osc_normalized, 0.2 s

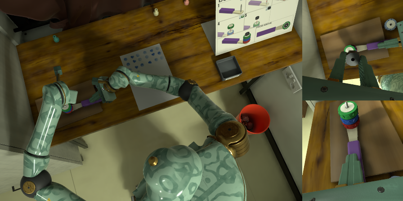R 603 51 43, 22 74 -64, 96 -28 0, 0. L 624 129 219, 36 -1 -93, -68 -69 -25, 25. Base. Camera 167 58 1223, 22 -17 -96, -63 -78 0

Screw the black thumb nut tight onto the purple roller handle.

[-0.002, 0.001, -0.009, 0.000, 0.000, 0.000, 1.00, 0.052, 0.041, -0.147, -0.020, 0.146, 0.156, 0.74, 0.000, 0.000, 0.000]
